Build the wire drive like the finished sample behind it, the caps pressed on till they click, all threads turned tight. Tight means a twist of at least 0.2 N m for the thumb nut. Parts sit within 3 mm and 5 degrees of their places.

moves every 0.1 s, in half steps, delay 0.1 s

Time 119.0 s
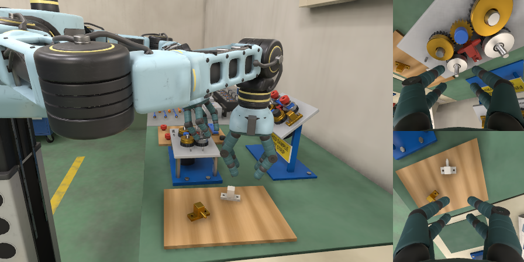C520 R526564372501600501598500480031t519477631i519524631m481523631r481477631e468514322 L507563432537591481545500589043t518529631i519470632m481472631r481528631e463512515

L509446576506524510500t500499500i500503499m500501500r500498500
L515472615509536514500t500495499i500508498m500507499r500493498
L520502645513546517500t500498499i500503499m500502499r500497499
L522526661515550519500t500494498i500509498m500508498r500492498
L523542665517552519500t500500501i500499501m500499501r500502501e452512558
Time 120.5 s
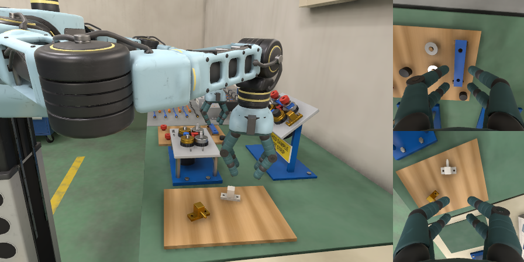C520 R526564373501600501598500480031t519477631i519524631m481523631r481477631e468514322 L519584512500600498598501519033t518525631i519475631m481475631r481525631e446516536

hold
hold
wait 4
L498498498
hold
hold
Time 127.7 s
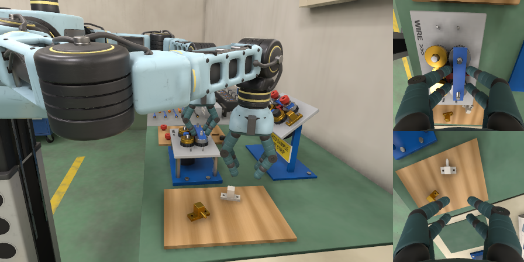C520 R526564372501600501598500480031t519477631i519524631m481523631r481477631e468514322 L502568440500600500599500517025t518521629i519480630m481479630r481521630e465511508

L499452524500492500500t500505501i500494501m500495501r500505501
L502442548500486500500t500505501i500494501m500495501r500505501
L505452586500474500500t500504501m500496501e474476561
L507474620500462500500e461484581
L510504645500454500500r500502500
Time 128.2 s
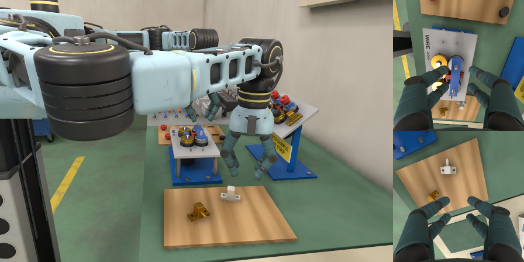C520 R526564372501600501598500480031t519477631i519524631m481523631r481477631e468514322 L504558453501600500595499531037t518527631i519473631m481473631r481526631e461506518

L510526653500450500500
L510546653500450500500
L510558651500452500500
L510572645502454502500e446524556
L511580637502456500500
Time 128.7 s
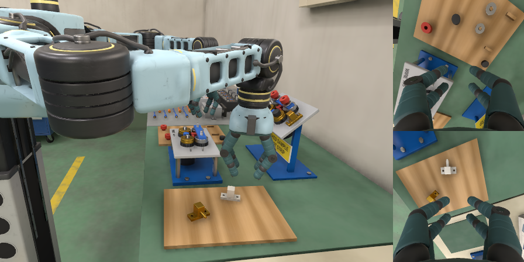C520 R526564372501600501598500480031t519477631i519524631m481523631r481477631e468514322 L506568486500600499577500563038t518527631i519473631m481473631r481528631e447511536

L507584616502462500500
L504582592502470500500
L502568558502482500500
L501550532502490498500
L500526512500496498500
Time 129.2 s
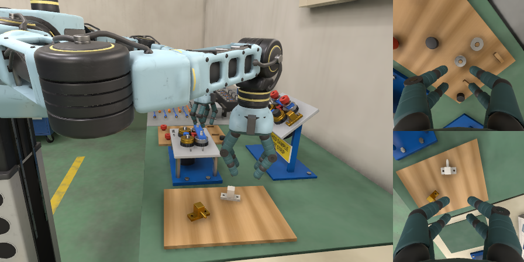C520 R526564373501600501598500480031t519477631i519524631m481523631r481477631e468514322 L508584505500600500562500578038t518527631i519473631m481473631r481528631e441516541

hold
L498502500
hold
hold
L498512498
L496524498502500500500
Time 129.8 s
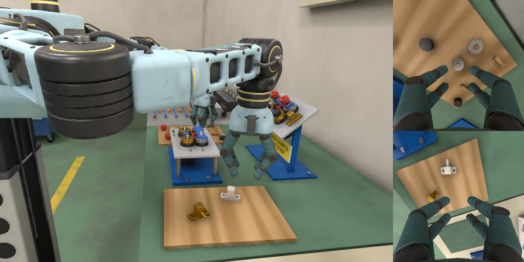C520 R526564372501600501598500480031t519477631i519524631m481523631r481477631e468514322 L508586505500600500562500579038t518527631i519473631m481473631r481528631e441517541

L496534498
L498532500t500495500i500505500m500506500r500495500
L498522500t500489500i500511500m500512500r500488500
Lt500489500m500512500
L498504500t500490500i500511500m500511500r500488500
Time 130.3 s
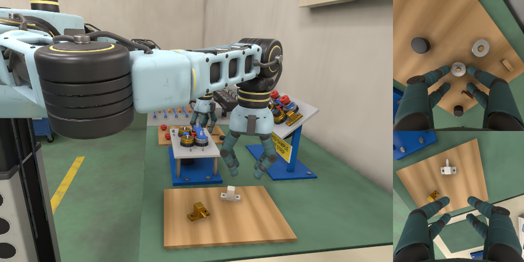C520 R526564372501600501598499480031t519477631i519524631m481523631r481477631e468514322 L508592505500600500562500578024t518519631i519480631m481480631r481519631e442519540

Lt500499499i500503499m500503499r500498499
Lt500495497i500509496m500506497r500495497
Lt500491496i500516494m500510495r500491495
Li500515494m500510495
L498500500t500490497i500516495m500509496r500491497
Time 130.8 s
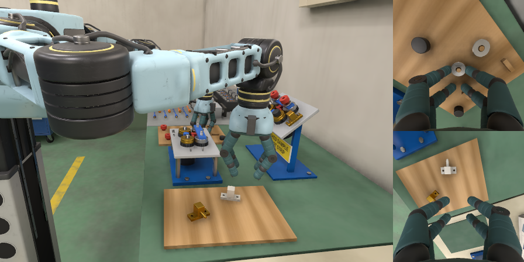C520 R526564372501600501598500480031t519477631i519524631m481523631r481477631e468514322 L508592505500600500562500579020t518518630i519481630m481490628r481510628e442519540

L498486500t500490497i500516495m500505498
L498466498500498500500
L497438482500480500500e502472502
L492416462500454500500
L489408435500422500500
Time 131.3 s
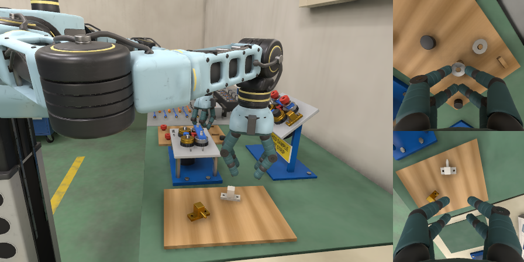C520 R526564373501600501598500480031t519477631i519524631m481523631r481477631e468514322 L508585503500600500557500582020t518517630i519481631m481494627r481507627e442517540

L487412413500398500500
L488424399500382500500
L486436395500374500500e544478462
L484444393498372500500e546476458
L484452393498372500500
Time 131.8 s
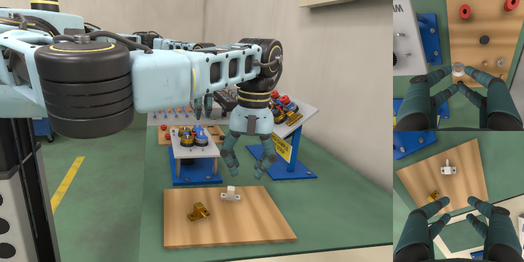C520 R526564372501600501598500480031t519477631i519524631m481523631r481477631e468514322 L505567482500600501470499595020t518517630i519481631m481494627r481507627e449510534

L482460393498372500500
L484466395498372500500
L484478403498380500500
L487490415498394500500
L490504438500424500500
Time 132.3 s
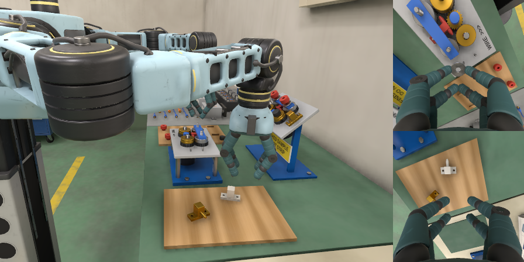C520 R526564372501600501598500480031t519477631i519524631m481523631r481477631e468515322 L502561459500600501406500533020t518517630i519481631m481494627r481507627e459509522

L494514462500452500500
L495512484498476498500
L494506496498490498500
hold
L498500502
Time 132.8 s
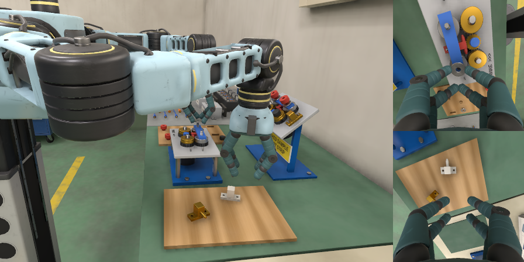C520 R526564372501600501598500480031t519477631i519524631m481523631r481477631e468515322 L502563454500600501401500511020t518517630i519481631m481494627r481507627e461510519

hold
hold
L498502502
L496504504e500496500
L496508504
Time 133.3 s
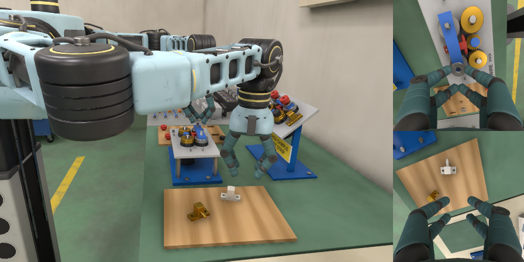C520 R526564372501600501598500480031t519477631i519524631m481523631r481477631e468515322 L502563454500600500401500511020t518517630i519481631m481494627r481507627e461510519

L496510504
L498512502
L498512502
L498512500
L498512502
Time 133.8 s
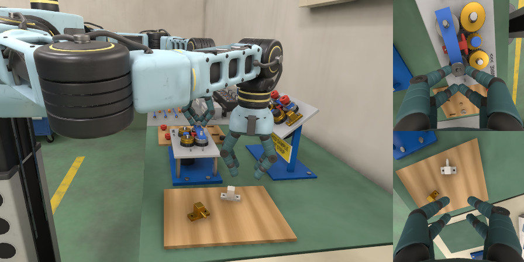C520 R526564372501600501598500480031t519477631i519524631m481523631r481477631e468514322 L502566454500600501401500511020t518517630i519481631m481494627r481507627e460510519

L498512502
L498512502
hold
Li500517494
hold
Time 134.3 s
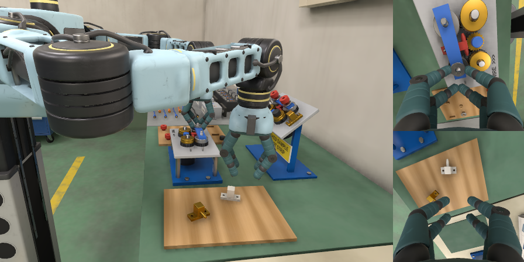C520 R526564372501600501598499480031t519477631i519524631m481523631r481477631e468514322 L502567454500600500401500511020t518517630i519481631m481494627r481507627e460511519

hold
L498500502
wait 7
Lt500494498i500512495m500502499r500498499
Lt500498500i500504499m500501500r500499500
Lt500501500i500499500m500499500r500501500
Lt500503500i500497500m500497500r500503500
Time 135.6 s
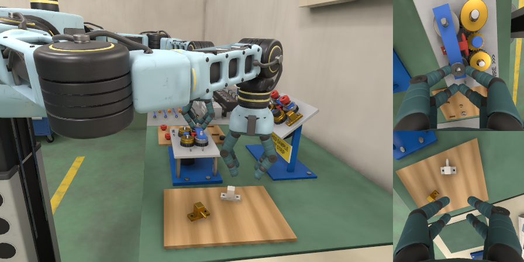C520 R526564372501600501598500480031t519477631i519524631m481523631r481477631e468514322 L502567454500600500401500511021t518518630i519481631m481493627r481507627e460511519

Lt500505500i500495500m500493501r500507501
Lt500509501i500492500m500486503r500514503
Lt500510501i500495500m500486503r500515503
Lt500511501m500488503r500512503
Lt500512501m500492502r500508502
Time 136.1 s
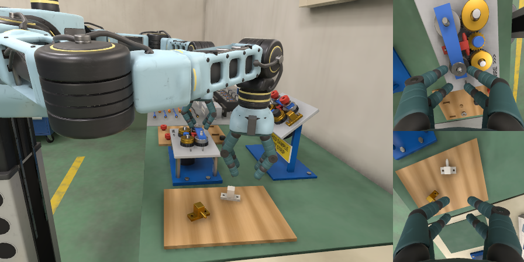C520 R526564372501600501598500480031t519477631i519524631m481523631r481477631e468514322 L502568455500600500401500511033t518522630i519473631m481480630r481520630e460511519

Lt501512501r500504501
L496498502
L498490504r500501500
L498478510t500501500m500498500r500502500
L497470532t500496500i500505499m500504499r500496499
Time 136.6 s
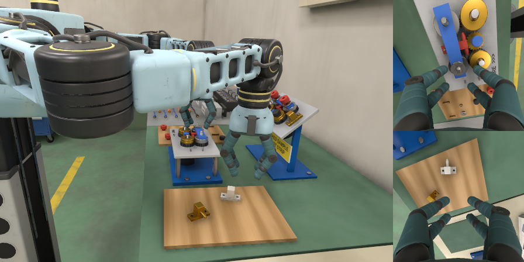C520 R526564372501600501598500480031t519477631i519524631m481523631r481477631e468514322 L502567455500600500401500511045t519534631i519473631m481474631r481526631e460511519

L498470562500498500500t500491499i500511497m500510497r500490497
L498486600t500495500i500498500m500498500r500502500
L499506630500496500500i500495501
L500526646500496500500
L500538652500494500500e429508571
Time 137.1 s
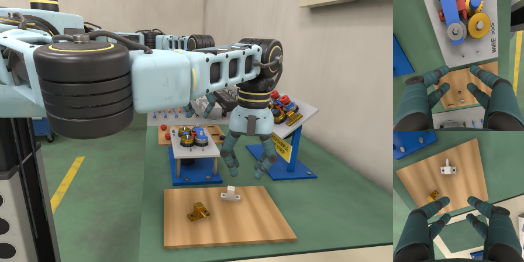C520 R526564372501600501598500480031t519477631i519524631m481523631r481477631e468514322 L502564476501600500400501509038t519528631i519474631m481474631r481526631e450511533

L498546650
L498552648502496500500
L498558646502496500500
L498562642
L499560628502496500500
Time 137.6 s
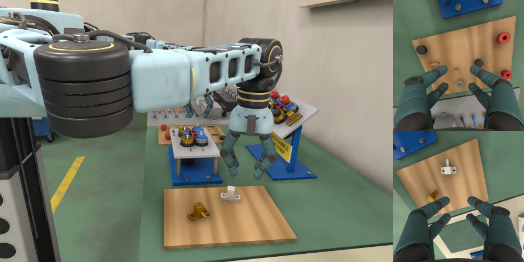C520 R526564372501600501598500480031t519477631i519524631m481523631r481477631e468514322 L502576509500600500400500506039t519528631i519473631m481472631r481528631e435514545

L500554606
L499542574
L498530544
L497516520
hold
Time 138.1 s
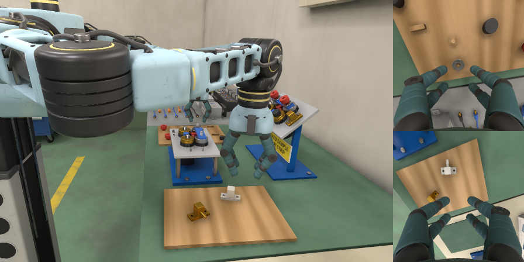C520 R526564373501600501598500480031t519477631i519524631m481523631r481477631e468514322 L502585525500600500400500505039t519528631i519473631m481472631r481528631e430516547

hold
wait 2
L500500500
L500510498
L500524498498498500500
L500534498e510506494
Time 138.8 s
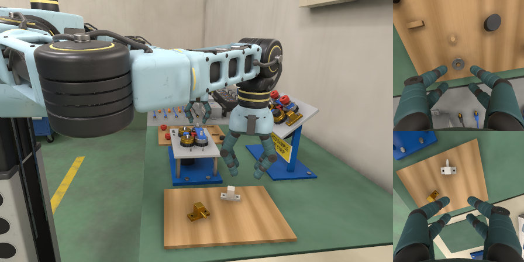C520 R526564373501600501598500480031t519477631i519524631m481523631r481477631e468514322 L502587525500600500400500505039t519528631i519473631m481472631r481528631e430517547

L500534500t500494500i500506500m500506500r500494500
L498522500t500488500i500512500m500512500r500488500
L498510500t500488500i500512500r500488500
Lt500491500m500509500
Lt500498499i500504498m500503499r500496499
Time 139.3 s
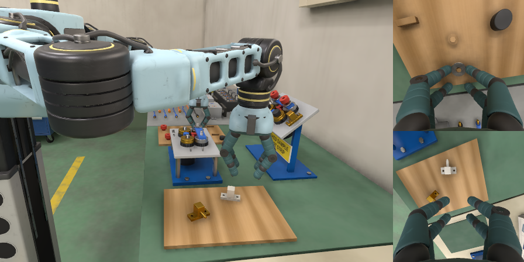C520 R526564372501600501598499480031t519477631i519524631m481523631r481477631e468514322 L503592525500600500400500504022t519519631i519481632m481482631r481518631e431518547

Lt500495497i500511495m500507496r500493496
L498500500t500492496i500516493m500511494r500489494
L498486500
L498468496502504500500t500489497i500515495m500508497r500492497
L499446478500516500500m500504499
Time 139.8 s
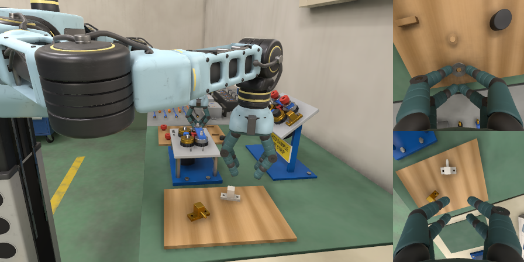C520 R526564373501600501598500480031t519477631i519524631m481523631r481477631e468514322 L503590525500600500400500505020t519518630i519482630m481493626r481507626e431517547

L500430454500534500500
L501422422500560500500i500516494
L502424396500582500500
L503432378500596500500e553478470
L503440372500600502500
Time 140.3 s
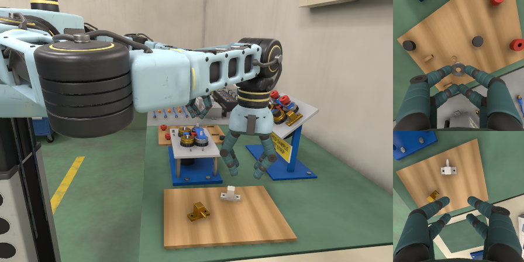C520 R526564373501600501598500480031t519477631i519524631m481523631r481477631e468514322 L503574508500600500413500549020t519517630i519482631m481493627r481506626e436513545

L503446368500604502500
L501452366500604500500
L501456366500606500500
L501460366498606500500e569484433
L503464366498606500500e569484423
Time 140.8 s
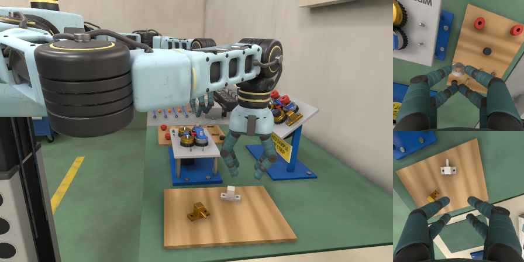C520 R526564372501600501598500480031t519477631i519524631m481523631r481477631e468514322 L504565482500600501467499594020t519517630i519482631m481493627r481506626e447510536

L503468366498606500500e563484414
L503472366498606500500e560488410
L501476364498606500500e558490398
L501482366500608500500e550496394
L501490368498606498500e542498392
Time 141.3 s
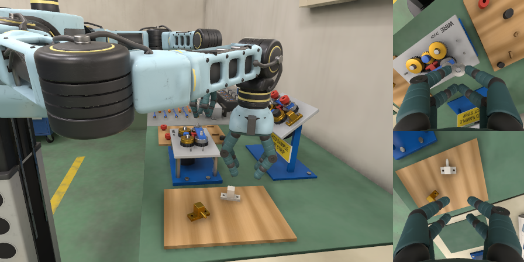C520 R526564372501600501598499480031t519477631i519524631m481523631r481477631e468514322 L506558452499600500546500589020t519517630i519482631m481493627r481506626e461507517

L501502380498596498500e532502397
L500514396498582498500e522508409
L501522430498558498500e513512436
L500526460498534498500e505514464
Le500508488
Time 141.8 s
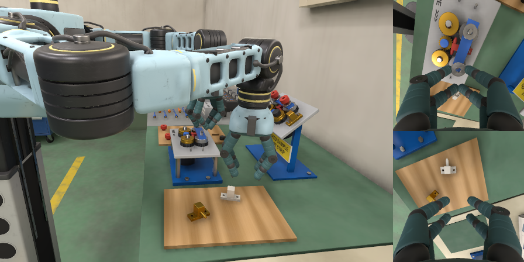C520 R526564372501600501598500480031t519477631i519524631m481523631r481477631e468514322 L506560428499600501590500544020t519517630i519482631m481493627r481506626e468507496

L498510498
L498502502
hold
hold
hold
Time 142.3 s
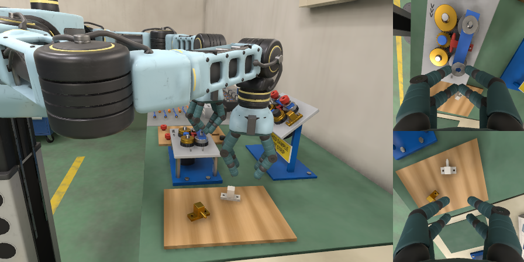C520 R526564372501600501598500480031t519477631i519524631m481523631r481477631e468514322 L506562427500600500591500541020t519517630i519482631m481493627r481506626e469508494

hold
L498498504
hold
L496498504
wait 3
L498500502
L496502502
L494506502
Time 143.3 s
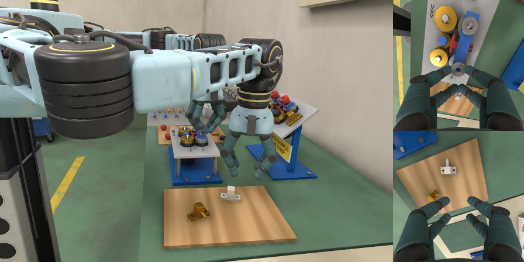C520 R526564372501600501598500480031t519477631i519524631m481523631r481477631e468514322 L506562428500600500591500541020t519517630i519482631m481493627r481506626e468508495

L494508502
L496510502
L498510502
L498510502
L498510502
